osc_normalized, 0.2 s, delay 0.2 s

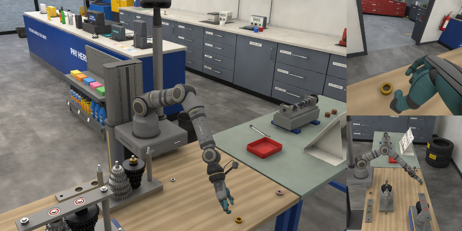R 692 -6 873, 43 31 -85, 59 -81 -1, 23, tips 13 15 91, 13 65 91, 5 37 62. Base. Camera 1387 -791 1733, -74 53 -41, 59 81 0

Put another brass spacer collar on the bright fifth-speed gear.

[0.015, 0.009, -0.035, 0.000, 0.000, 0.000, 0.42, 0.000, 0.000, 0.000, 0.000, 0.000, 0.000, 0.000, 0.000, 0.000, 0.000, 0.000, 0.000]
